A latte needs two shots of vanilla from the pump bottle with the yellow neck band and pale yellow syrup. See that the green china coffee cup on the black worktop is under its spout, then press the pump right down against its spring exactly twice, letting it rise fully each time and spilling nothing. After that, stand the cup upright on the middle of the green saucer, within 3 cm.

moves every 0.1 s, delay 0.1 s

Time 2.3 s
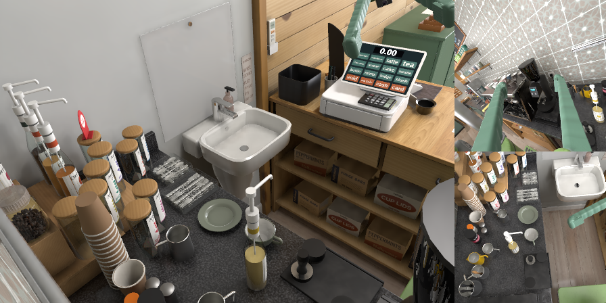C536 R571557410485519403409536521140e647500431

hold
R499503500501501500500
R496509501502503499500
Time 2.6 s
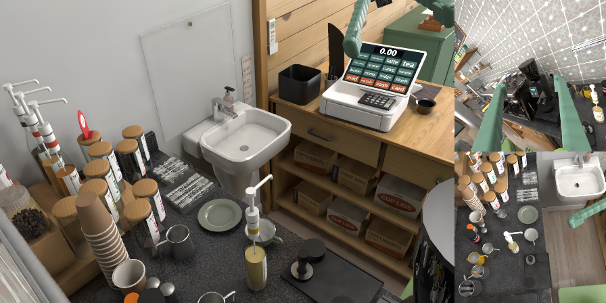C536 R571557410485519403409536521140e647500431

R492519502504506499500
R488531504506509498497
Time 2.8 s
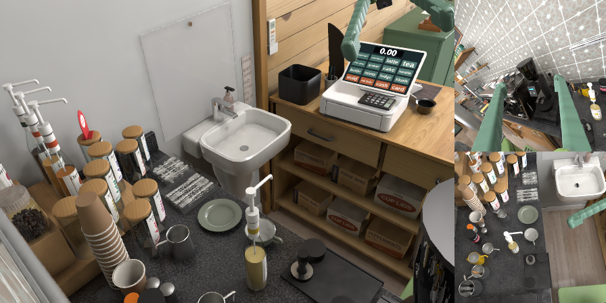C536 R569561410481522404410536526140e648500431

R485541505508511497500
R482547505510513497500
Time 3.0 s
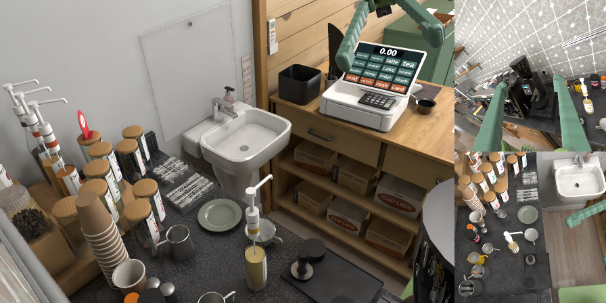C536 R565570411474527407414536535137e648500431

R481548505511514497500
R481548506511515497497
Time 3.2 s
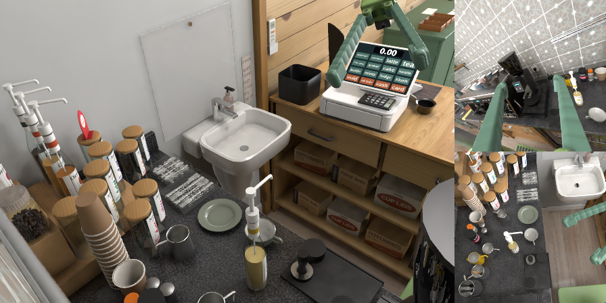C536 R561581412465534413419535546137e649499430

R481549507511515497500
R481549507512514496500
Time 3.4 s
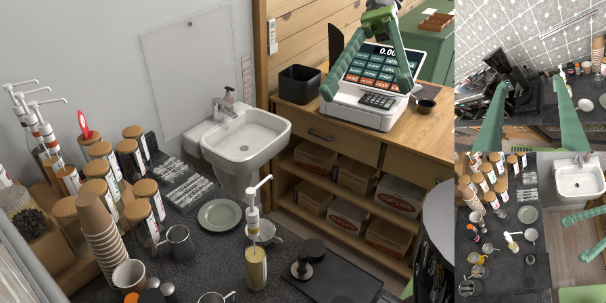C536 R558589413458539418424534555134e649499429

R481548506512515496500
R481548506511515497496
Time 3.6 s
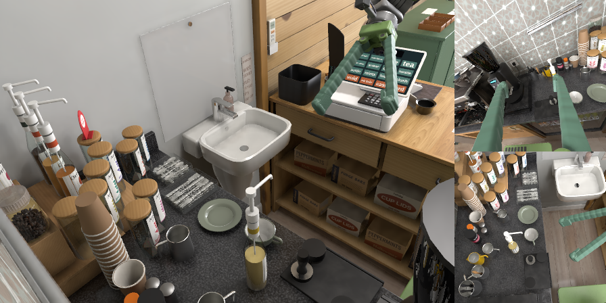C536 R554600415452547426431531565134e649499428

R482548506511515497500
R481549507511515496500
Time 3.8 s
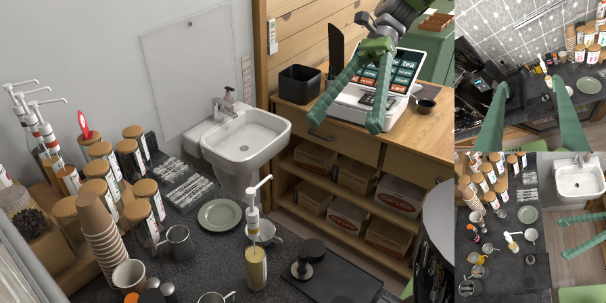C536 R550611416445553435439527574130e648499427

R481548506511515496500
R481548506511515497497
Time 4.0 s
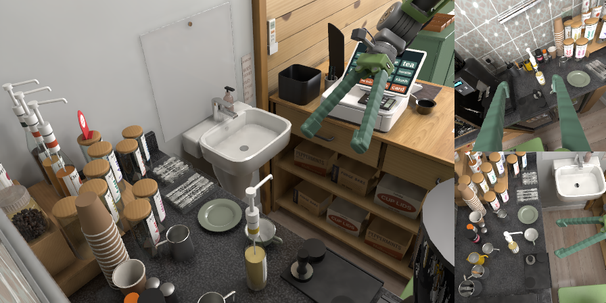C536 R545622418440559446448523582130e646499426

R481548507511515497500
R481548507511515497500
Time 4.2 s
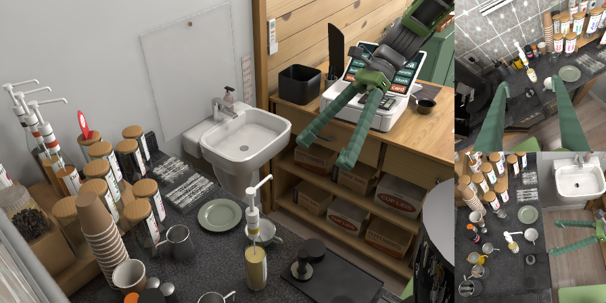C536 R541632419436564457458518589127e642500425

R483543505511515497500
R486535504511514497500
